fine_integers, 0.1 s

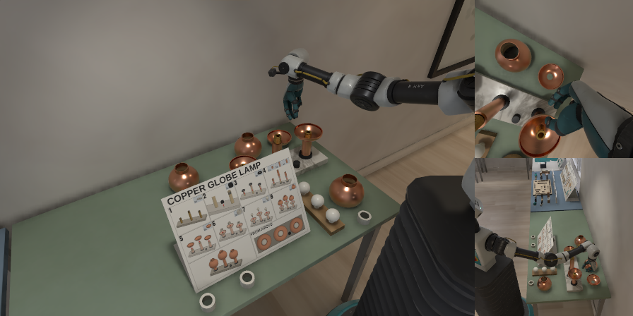R 367 -649 190, -22 58 -78, 28 -73 -62, 24, tips 15 28 124, 24 67 126, 6 67 125, -10 40 67, -22 39 60. Base. Camera 505 428 857, 7 -77 -64, -100 -6 -5
36675,-64869,19032,-24363,-4516,1512,2397,1521,2757,12395,2365,6655,12593,631,6653,12501,-985,4012,6668,-2161,3902,6008,0,0,0

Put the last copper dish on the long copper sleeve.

36865,-66235,17889,-24824,-102,9,2444,1528,2710,12406,2363,6637,12622,630,6698,12525,-985,4012,6568,-2131,3979,5941,15,9,-2
